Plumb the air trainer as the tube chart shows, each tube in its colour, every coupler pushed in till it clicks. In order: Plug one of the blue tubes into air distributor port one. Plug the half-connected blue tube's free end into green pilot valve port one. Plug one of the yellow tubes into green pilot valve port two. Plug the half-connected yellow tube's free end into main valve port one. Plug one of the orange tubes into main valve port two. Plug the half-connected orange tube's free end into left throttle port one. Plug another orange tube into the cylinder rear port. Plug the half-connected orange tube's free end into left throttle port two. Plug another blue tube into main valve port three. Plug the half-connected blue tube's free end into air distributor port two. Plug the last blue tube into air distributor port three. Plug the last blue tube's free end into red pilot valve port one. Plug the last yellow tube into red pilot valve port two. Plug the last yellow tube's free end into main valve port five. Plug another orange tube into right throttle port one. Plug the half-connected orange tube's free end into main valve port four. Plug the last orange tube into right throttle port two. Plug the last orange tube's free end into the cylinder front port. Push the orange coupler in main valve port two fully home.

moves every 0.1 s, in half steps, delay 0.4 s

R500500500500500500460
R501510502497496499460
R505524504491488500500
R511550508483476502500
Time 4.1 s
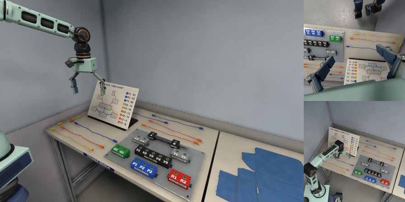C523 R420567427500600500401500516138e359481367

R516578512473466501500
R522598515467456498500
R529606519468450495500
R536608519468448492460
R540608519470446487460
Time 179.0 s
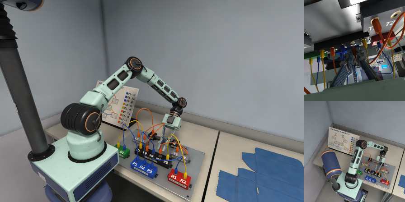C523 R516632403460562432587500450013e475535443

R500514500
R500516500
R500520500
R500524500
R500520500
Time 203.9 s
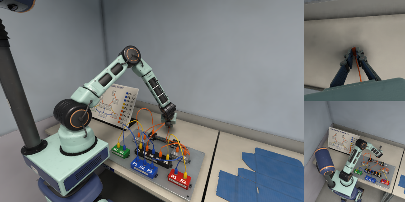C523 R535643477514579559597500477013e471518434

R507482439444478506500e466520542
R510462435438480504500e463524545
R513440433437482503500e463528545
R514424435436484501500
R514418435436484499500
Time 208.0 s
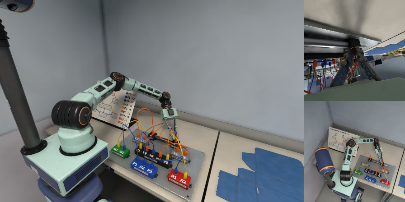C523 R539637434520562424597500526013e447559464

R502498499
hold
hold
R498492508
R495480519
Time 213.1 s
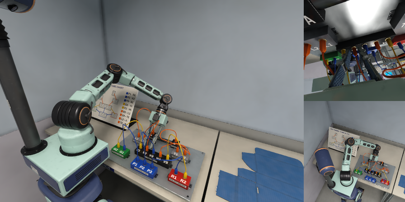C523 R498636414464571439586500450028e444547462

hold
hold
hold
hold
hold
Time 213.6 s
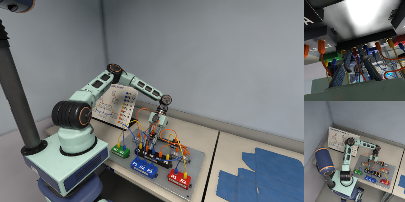C523 R498636413465571439586500450023e444547463

hold
R500504500
R500508500
R500516500
R500520500
R500518500
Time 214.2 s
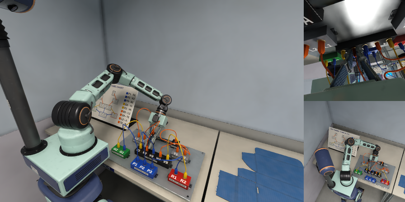C523 R498636413465571439586500450013e444547463

R501516502
R501508502
R501500502
R501498502
hold
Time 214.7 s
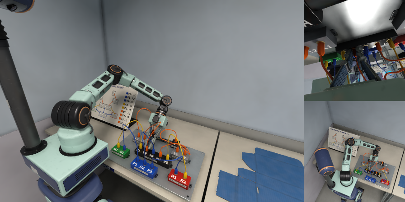C523 R498637413464570438586500449013e445549463

R501498502
hold
hold
R501498502500500500515
hold
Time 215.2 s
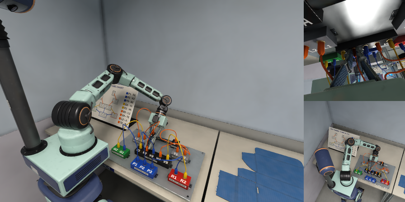C523 R498637413465571439586500450013e445548463

hold
hold
R500498500
R505488509
R511472519
R522448536
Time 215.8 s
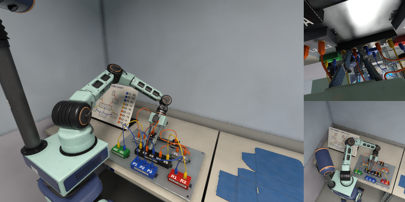C523 R498637414465571439586500450028e445547463

R530426550
R534412561
R534408561501500502500
R533406551503500501500
R531404535504500498500
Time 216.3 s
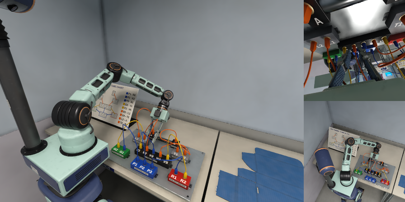C523 R503626421465571439586500450028e446543461

R518408499507500496500e501456481
R508412466511502494500
R506406449516502491500
R507400446519500489500
R506400449518500490500
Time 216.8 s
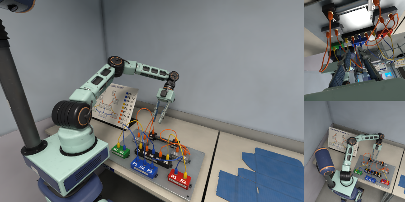C523 R511600431466574441587500450028e449533456

R504410454516500491500
R504432466511500494500
R501458477505500497500
R501482490
R501496497500500500500
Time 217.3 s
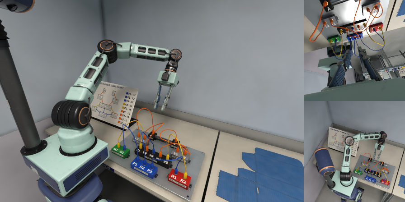C523 R512574418474585455586500450028e443511444

hold
hold
R500500500
hold
hold
hold
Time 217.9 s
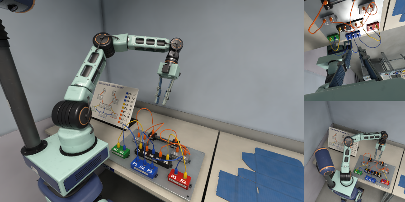C523 R512568415475587458586500450028e442508440

hold
hold
hold
hold
hold
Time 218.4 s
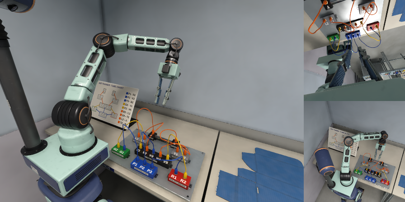C523 R512568415475587458586500450028e442508440

hold
hold
hold
hold
hold
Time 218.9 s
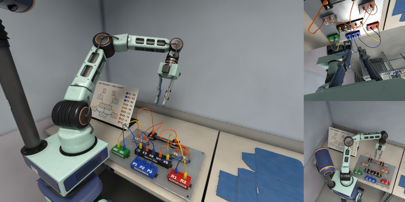C523 R512568415475587458586500450028e442508440

done
